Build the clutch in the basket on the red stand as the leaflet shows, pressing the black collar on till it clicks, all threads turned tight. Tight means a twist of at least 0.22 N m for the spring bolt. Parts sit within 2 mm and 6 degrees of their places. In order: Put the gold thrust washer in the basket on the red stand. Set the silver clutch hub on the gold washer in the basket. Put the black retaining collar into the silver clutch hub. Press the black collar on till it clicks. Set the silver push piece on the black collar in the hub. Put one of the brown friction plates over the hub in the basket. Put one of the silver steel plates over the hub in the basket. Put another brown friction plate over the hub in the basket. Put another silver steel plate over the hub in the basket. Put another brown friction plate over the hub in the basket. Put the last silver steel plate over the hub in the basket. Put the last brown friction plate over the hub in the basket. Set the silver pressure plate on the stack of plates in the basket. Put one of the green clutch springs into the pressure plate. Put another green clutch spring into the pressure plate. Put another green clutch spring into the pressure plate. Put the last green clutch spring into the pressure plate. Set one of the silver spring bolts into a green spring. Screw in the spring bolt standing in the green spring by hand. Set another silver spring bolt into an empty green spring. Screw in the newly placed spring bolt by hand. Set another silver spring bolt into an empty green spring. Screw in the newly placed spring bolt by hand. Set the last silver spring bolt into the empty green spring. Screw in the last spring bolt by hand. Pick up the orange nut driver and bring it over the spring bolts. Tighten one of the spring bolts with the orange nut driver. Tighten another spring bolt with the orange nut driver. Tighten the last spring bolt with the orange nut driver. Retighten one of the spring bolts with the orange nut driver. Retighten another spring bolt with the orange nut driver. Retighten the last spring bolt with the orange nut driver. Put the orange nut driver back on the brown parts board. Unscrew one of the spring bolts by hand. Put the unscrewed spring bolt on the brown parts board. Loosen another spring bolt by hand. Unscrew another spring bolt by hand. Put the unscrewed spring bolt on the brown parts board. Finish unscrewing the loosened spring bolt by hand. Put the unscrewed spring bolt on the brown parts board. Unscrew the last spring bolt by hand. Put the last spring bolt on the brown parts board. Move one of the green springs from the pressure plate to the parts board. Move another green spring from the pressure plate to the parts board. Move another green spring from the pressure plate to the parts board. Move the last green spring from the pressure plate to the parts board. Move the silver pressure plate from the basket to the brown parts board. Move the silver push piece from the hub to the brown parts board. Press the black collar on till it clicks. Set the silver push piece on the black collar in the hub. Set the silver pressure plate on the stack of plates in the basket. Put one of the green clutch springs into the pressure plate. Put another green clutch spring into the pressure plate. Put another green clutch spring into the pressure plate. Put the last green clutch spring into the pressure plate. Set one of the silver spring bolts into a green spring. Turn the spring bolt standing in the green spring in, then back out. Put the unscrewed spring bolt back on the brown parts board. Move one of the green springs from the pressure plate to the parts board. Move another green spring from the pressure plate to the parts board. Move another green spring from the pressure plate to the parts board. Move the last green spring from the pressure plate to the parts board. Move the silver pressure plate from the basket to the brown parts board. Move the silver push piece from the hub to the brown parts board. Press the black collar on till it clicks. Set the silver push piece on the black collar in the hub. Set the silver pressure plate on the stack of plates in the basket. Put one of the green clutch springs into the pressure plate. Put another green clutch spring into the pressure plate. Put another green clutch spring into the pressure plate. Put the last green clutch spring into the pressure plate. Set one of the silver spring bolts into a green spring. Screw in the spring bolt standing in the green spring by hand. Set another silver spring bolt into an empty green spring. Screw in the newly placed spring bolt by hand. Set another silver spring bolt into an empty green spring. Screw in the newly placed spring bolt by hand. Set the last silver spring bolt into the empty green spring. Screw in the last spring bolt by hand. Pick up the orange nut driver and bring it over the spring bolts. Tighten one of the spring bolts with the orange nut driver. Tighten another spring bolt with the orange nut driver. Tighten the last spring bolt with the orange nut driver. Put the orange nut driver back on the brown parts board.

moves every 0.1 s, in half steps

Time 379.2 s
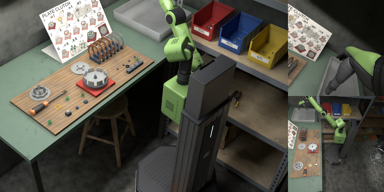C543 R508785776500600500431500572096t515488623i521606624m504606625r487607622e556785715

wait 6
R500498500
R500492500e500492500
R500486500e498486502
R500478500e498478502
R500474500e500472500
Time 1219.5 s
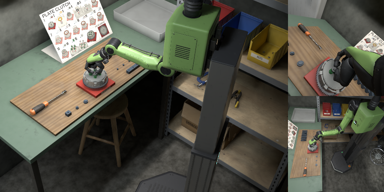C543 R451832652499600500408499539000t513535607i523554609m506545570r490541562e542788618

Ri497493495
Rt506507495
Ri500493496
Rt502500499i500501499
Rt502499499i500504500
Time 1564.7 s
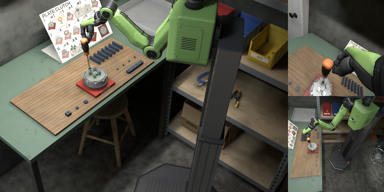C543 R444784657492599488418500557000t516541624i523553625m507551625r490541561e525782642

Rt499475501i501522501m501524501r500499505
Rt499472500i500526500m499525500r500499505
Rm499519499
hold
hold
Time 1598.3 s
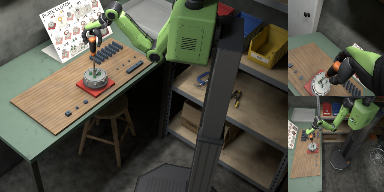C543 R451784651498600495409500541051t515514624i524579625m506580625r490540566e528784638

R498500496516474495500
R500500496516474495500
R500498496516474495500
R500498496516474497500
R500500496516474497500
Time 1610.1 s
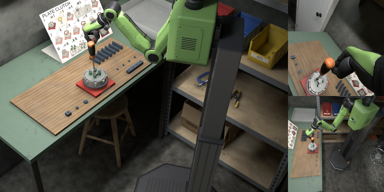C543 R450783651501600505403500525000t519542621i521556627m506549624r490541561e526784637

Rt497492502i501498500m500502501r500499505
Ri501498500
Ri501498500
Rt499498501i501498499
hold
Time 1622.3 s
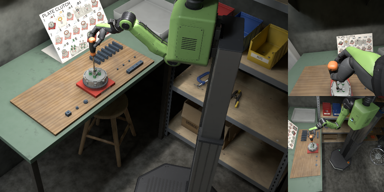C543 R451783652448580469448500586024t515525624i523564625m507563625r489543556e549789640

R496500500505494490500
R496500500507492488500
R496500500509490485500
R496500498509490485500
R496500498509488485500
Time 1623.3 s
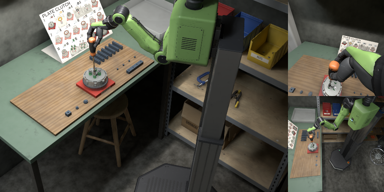C543 R451783652472593475434500575023t518525624i523564625m507562625r489543556e538787640

hold
hold
Rt499516496
hold
hold
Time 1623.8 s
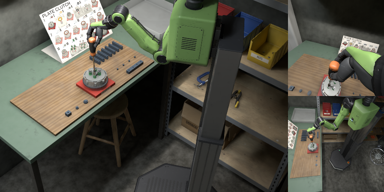C543 R451783652473593476432500574023t517525624i523564625m507562625r489543556e537787640

hold
hold
R500492500
R498484498500500498500
R492484496502496496500t499516496i500494498m499493497
R488490493504490494500
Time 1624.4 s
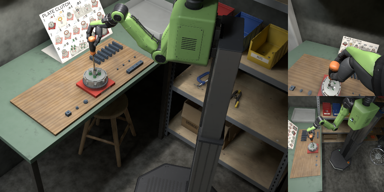C543 R451781651475594476431500573023t516525624i523564625m507562625r489543556e535786640

R485496491506488492500
R485498491506486492500
R485498491506486494500
R485498491504488494500
R487498491504488494500
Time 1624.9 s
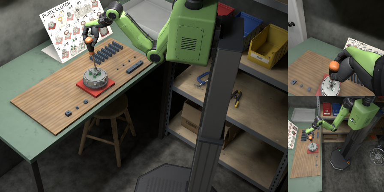C543 R447781649483596477424502564023t515525624i524564625m507563625r489543556e528784638

R490498493504490494500
hold
R498498498
hold
hold
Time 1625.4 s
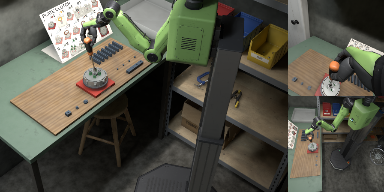C543 R446781648487597478421503561023t515525624i524564625m507563625r489543556e526783637

R500500498500500500500
R500500498t502516496i499495499m499492497
hold
hold
hold
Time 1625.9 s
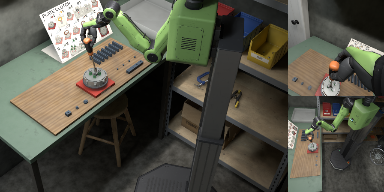C543 R446781648487597478421503561023t516525624i523565625m506563625r489543556e526783637

hold
hold
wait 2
R498498498
R496498496500498500500t500515496
R494500494
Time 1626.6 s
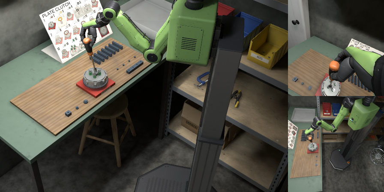C543 R445781648487597478420503560023t515525624i523565625m506563625r489543556e525783636

R494500492500498500500
R494498494500498500500
R494498496500498500500
hold
R498500498
R500502498
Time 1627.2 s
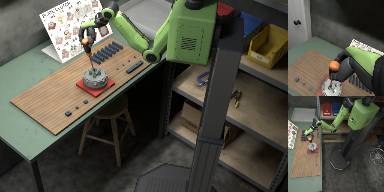C543 R444781647488597477419504559023t515525624i523565625m506563625r489543556e524783635

R500504498
R502506500
R500506500
R500504500
hold
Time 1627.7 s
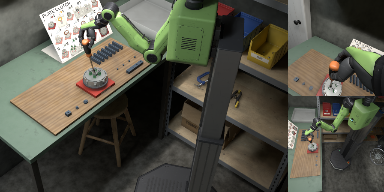C543 R444782646488596477419504559023t515525624i523565625m506563625r489543556e525783635

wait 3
R500502500
R500504500
Rt499515496i500494499m500491496
R502504500
hold
hold
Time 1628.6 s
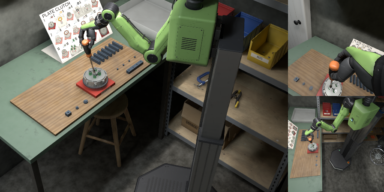C543 R444783646487596477419503559023t515526624i524565625m507563625r489543556e525784635

hold
R502504502504496496500
R502502504506492494500
R504502506510486491500
R506502506514482491500
R508502506514480491500
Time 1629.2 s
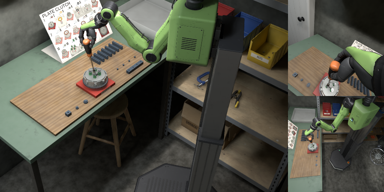C543 R445782647494598482415504552023t516526624i524565625m507563625r489543556e524783636

R508502508514480491500
R508502508516480493500
R508502508516478493500
R508502508516478495500
R508502508516478495500
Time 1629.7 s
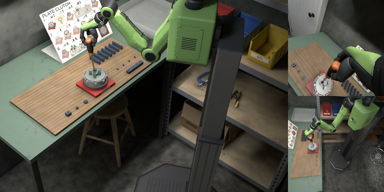C543 R447782649501600494407503536023t515526624i524565625m507563625r489543556e523782636

R508502506516478497500
R510502505516478497500
R510502505516480499500
R510502507516480501500
R510504507518480501500
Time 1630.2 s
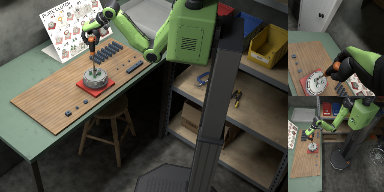C543 R450782651502600508402500519023t514526624i524565625m507563625r489543556e525783636

R510504505518478501500
R506504504516478501500t501514497m499490496
R502502500516478499500
R500502498516478499500
R500504498516478499500
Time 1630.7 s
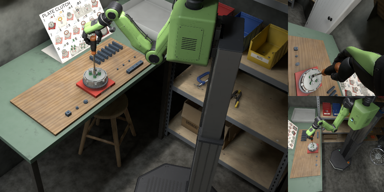C543 R451782652499597523400499500023t514525624i524564625m507563625r489543556e527784635

R500504498516480501500
R502502498516480501500
R502502498516480501500t502515496i499495498
R500502500516480503500
R500502498516480503500
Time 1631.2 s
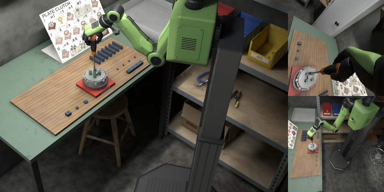C543 R451783652492593535402499482023t515526624i524565625m507562625r489543556e530786633

R502502498516482503500
R502500498514484503500
R502500500510490503500
R500500500506494502500
hold
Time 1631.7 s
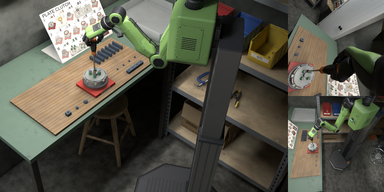C543 R451783651486589543405499470023t515526624i524565625m507562626r489543556e532787631

hold
hold
R500498502
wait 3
R500502500t501514497m499490495
R500504500
hold
